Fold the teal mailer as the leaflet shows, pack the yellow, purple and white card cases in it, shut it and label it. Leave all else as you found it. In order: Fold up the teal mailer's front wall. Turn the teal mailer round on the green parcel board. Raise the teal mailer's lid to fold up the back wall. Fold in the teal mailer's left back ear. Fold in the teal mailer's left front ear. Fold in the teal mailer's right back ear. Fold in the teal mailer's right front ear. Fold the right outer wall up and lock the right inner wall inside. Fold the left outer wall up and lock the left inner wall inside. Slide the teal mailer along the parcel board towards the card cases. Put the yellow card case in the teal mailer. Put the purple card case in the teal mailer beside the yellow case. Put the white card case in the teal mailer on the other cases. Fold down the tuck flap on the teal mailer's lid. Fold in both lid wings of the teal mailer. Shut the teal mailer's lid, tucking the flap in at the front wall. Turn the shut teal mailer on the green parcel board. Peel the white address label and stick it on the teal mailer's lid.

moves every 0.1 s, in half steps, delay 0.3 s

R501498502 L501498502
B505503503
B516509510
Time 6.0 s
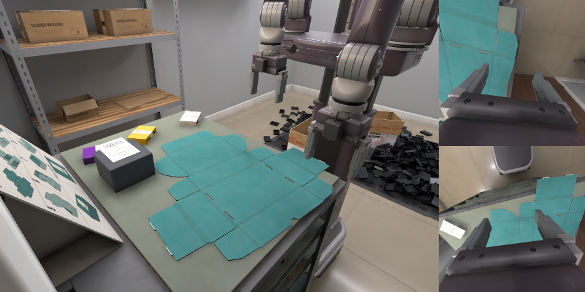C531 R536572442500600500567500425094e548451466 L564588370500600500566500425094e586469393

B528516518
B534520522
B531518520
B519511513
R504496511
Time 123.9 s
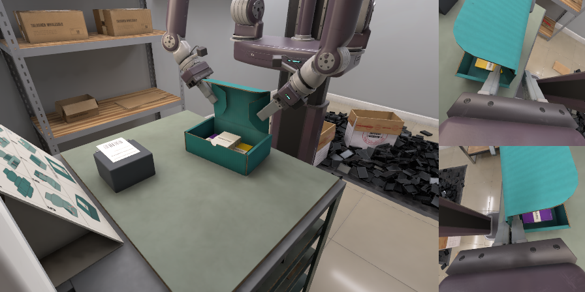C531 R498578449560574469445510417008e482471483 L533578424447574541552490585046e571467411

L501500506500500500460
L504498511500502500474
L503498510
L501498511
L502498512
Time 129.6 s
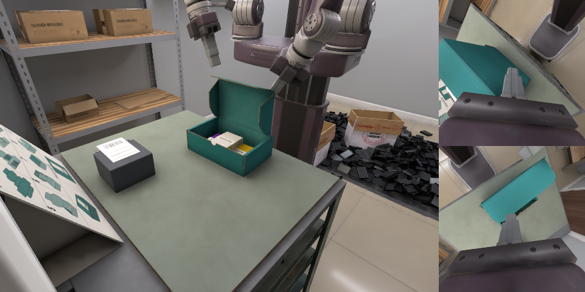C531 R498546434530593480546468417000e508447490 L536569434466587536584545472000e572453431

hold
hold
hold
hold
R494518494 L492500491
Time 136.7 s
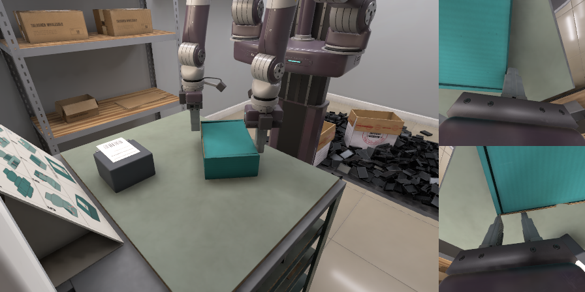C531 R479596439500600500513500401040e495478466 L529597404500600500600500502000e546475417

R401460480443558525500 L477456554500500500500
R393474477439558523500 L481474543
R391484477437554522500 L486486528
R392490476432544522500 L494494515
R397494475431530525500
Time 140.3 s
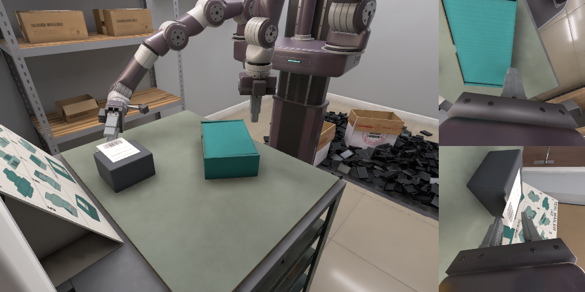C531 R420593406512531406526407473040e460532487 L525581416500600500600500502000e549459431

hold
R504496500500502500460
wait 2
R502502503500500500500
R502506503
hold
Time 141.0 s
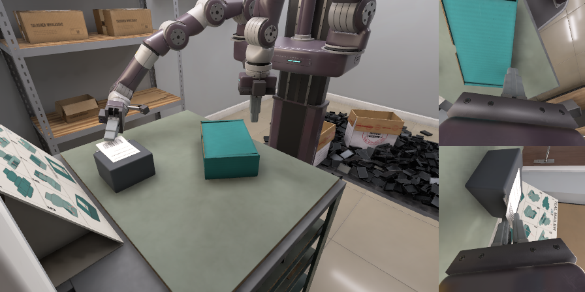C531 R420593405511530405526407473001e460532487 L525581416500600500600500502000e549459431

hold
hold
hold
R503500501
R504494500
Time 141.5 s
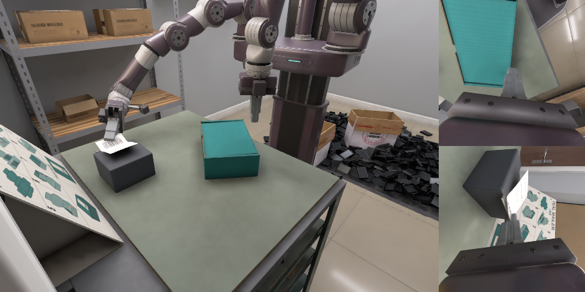C531 R420592405511529405525407474000e460533487 L525581416500600500600500502000e549459431

R508484498
R509472495
R509464492497500499500
R511462491494500494500
R509458495489498488500
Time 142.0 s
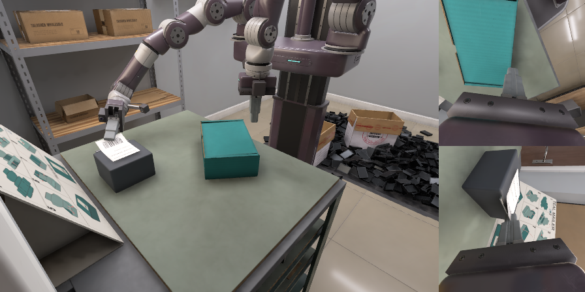C531 R420592405511530405525407473000e460530486 L525581416500600500600500502000e549459431

R506458499484498484500
R501458502480500481500
R498460505480500481500
R500474504487500489500
hold
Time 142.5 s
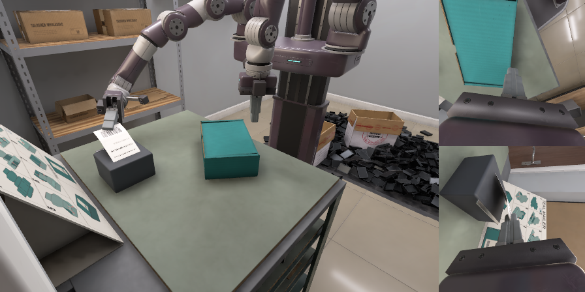C531 R422583403513524404520404479000e460524486 L525581416500600500600500502000e549459431

hold
hold
R556492485500480500500
R608488472500460500500
R633488480500452500500
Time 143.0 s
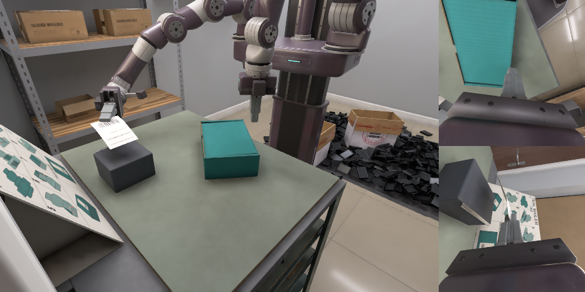C531 R421577404515511402510401490000e459526487 L525581416500600500600500502000e549459431

R639492498500450500500
R640498513500448500500
R636500522498448501500
R636504529500450500500
R634508535500450500500
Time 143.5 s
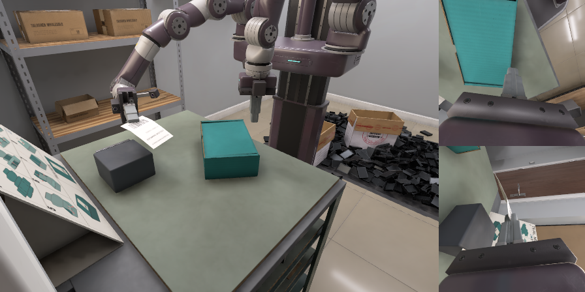C531 R446575400545512411512401493000e463523480 L525581416500600500600500502000e549459431

R627510539499450498500
R617514542499454498500
R599514538500468500500
R574512530500482500500
R542506518
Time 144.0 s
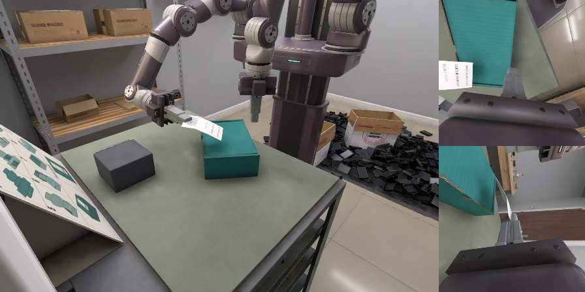C531 R481577407579511439514401499000e469520472 L525581416500600500600500502000e549459431

hold
R502500503
hold
hold
hold
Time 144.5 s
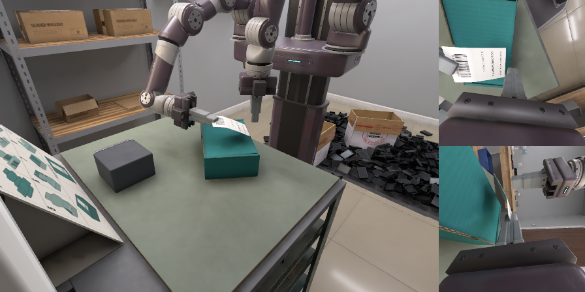C531 R497580412587511452513401501000e474518469 L525581416500600500600500502000e549459431

hold
hold
R501498502
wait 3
R500512496 L489512497
R500526491 L478526494
R501526493 L476538495
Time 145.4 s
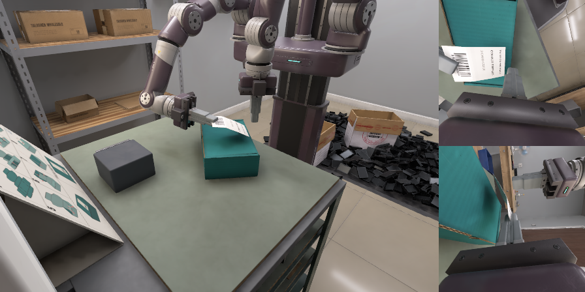C531 R497580413587511453513401501000e474518469 L525581416500600500600500502000e549459431

R501520497499500503500 L480542497
R501518502499500510500 L483542498
R499516503497500515500 L486536499
R499512503497500515500 L488530500
R500512500499500514500 L494524501
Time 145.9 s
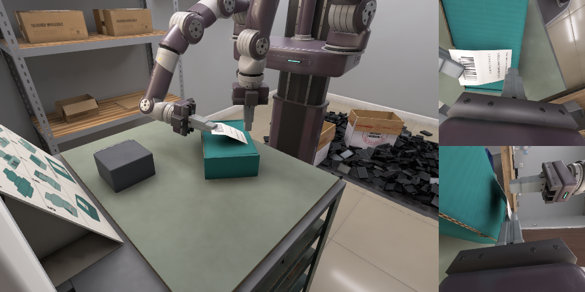C531 R496586411587512453514401501000e474525469 L520589415500600500600500502000e544467429

L498514501
L501508502
hold
hold
R502500499501500502520
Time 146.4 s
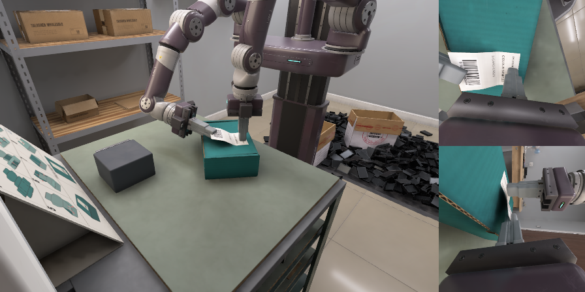C531 R496590411586521453525403503000e474523469 L517596415500600500600500502000e539473427

hold
hold
hold
hold
hold
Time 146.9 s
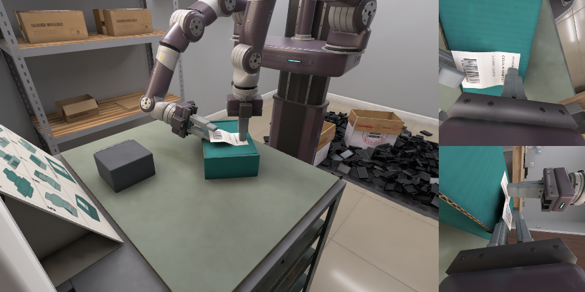C531 R496590411586521453526403503020e474523468 L517596415500600500600500503000e539473427

R488498500 L501506502
R474496499 L501504502
R461498496
R456504495
R458510494
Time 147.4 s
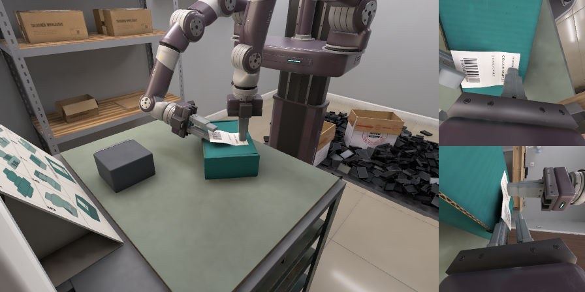C531 R495590411586522453526403503020e474523469 L517596415500600500600500503000e539473427

R464516497
R478522498
R493526499
R503524501
R512508500
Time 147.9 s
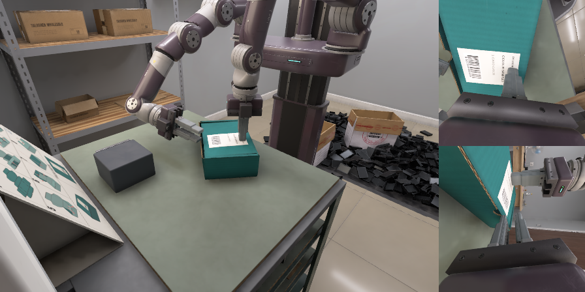C531 R484591410586521454525403503018e472533472 L517595415500600500600500503000e539473427

R513500502
hold
hold
hold
L498504501
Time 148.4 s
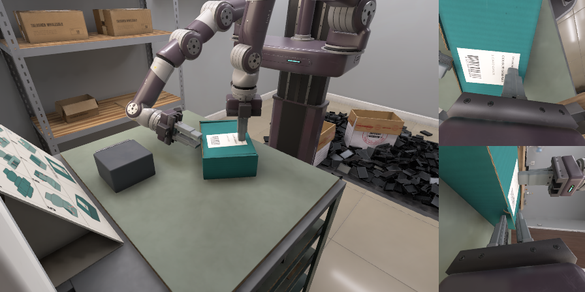C531 R484595410585521453526403503020e472537472 L516596415500600500600500502000e539473427

L490504499
L476504498
L460504495
L451504495
L449504494
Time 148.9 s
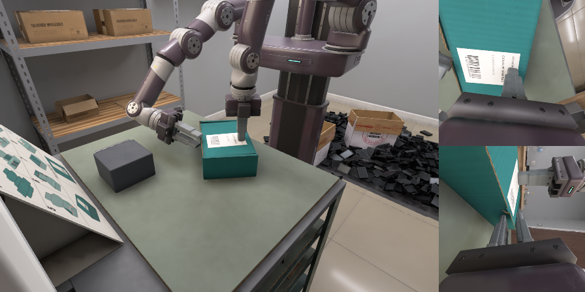C531 R485595410585522453526404503020e472537472 L515596414500600500600500502000e539474428

L446504494
L444504495
L446504494
L451504495
L461504496
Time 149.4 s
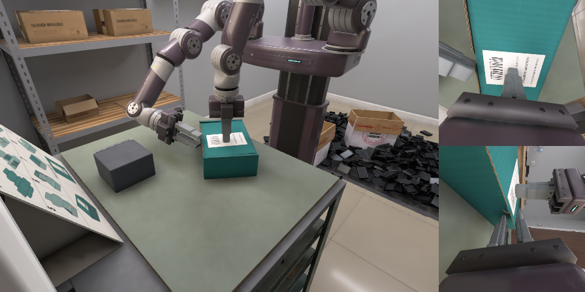C531 R485595410585522453526403503020e472537472 L503596413501600500600499502000e536478429

L473500497
L487486498
R503498501 L498474501
L504478503
L505490502
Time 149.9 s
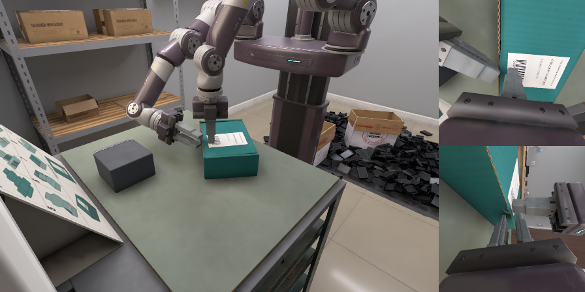C531 R485595410585522453526403503020e472537472 L493596412501600500600499502000e532484430

hold
hold
R482488501500500500540 L518464492
R463476503500500500540 L538430481
R460466506500500500540 L555426471
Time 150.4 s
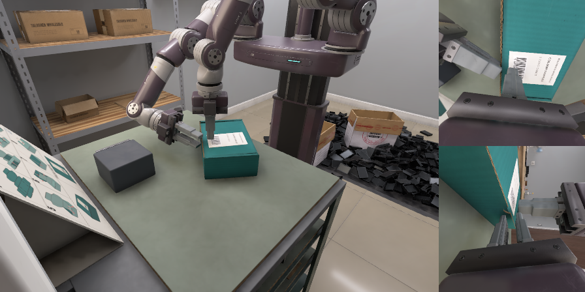C531 R485595410586522453526403503020e472537472 L493593412500600500600500502000e533481431

R466460510500500500520 L567438465
R469454510 L578448459
R472452511 L581458457
R476454511 L579466458
R479456512 L576470460
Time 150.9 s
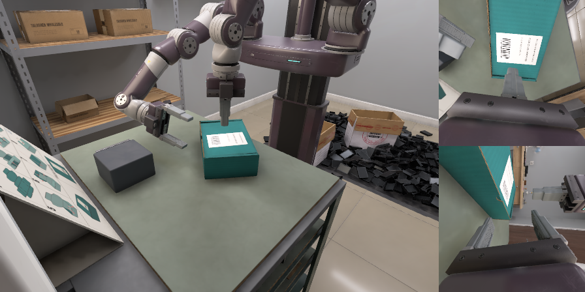C531 R476589411586522453526403503080e469537475 L503579406499600500600501502000e543468429

R481462511 L566476466
R486466508 L554482474
R494478506 L532490487
R500492504 L511496496
hold
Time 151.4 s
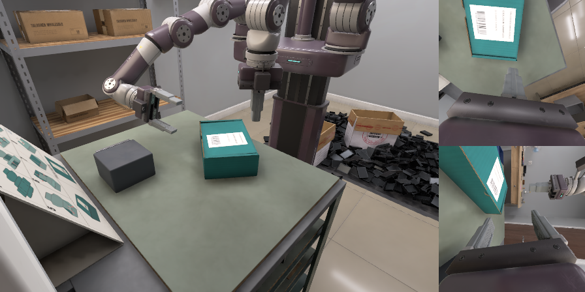C531 R469578413585522453526403502080e465528476 L522570395499600500600501502000e556458424

hold
hold
hold
hold
hold
R504498503
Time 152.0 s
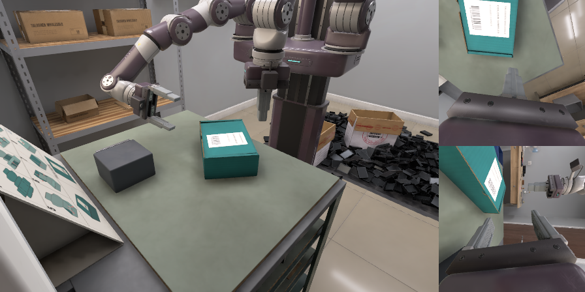C531 R468575414586521453526403502080e465527477 L526569393500600500600500502000e558457423

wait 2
L503498501500500500540
L503498501500500500540
L503498501500500500540
L503500501500500500540
hold
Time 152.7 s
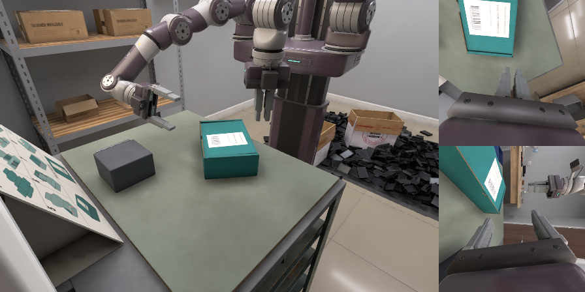C531 R468575414586521453526403502080e465526477 L526569393500600500600500502027e558457423

hold
hold
hold
hold
hold
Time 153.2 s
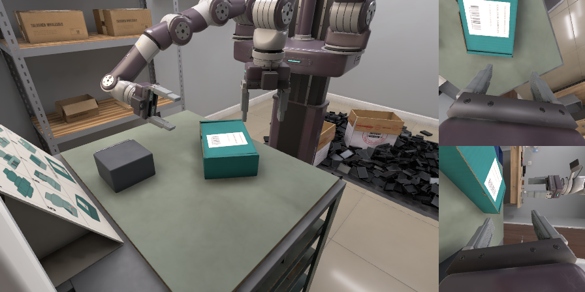C531 R468575414586521453526403502080e465526477 L526569393500600500600500502079e558457423

hold
hold
hold
hold
hold
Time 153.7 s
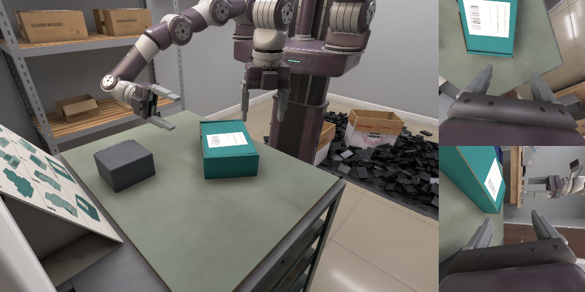C531 R468575414586521453526403502080e465526477 L526569393500600500600500502079e558457423

done
